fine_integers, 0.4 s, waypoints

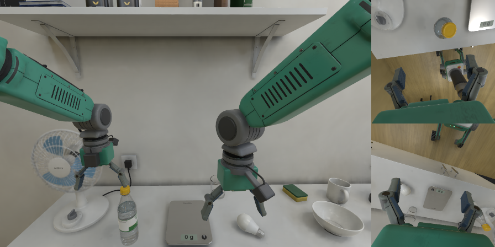R 450 -150 258, 0 0 -100, 0 100 0, 116. L 591 202 257, 0 0 -100, 0 -100 0, 116. Base. Camera 139 -13 557, 97 -8 -23, -8 -100 0
45012,-15030,25812,14,-31371,27,11600,59143,20235,25734,31397,11,-68,11600,0,0,0

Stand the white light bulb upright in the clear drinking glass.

44828,-14818,26027,12,-31391,93,11600,58943,20417,25830,31374,2,-40,11600,3257,3627,637
